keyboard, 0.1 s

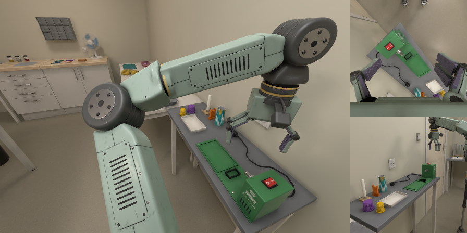R 213 267 273, 0 100 0, -94 0 33, 120. Base. Head 19 33. Camera 542, 0 54 84, 100 0 0

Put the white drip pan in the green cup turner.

B 5 22 -1.3
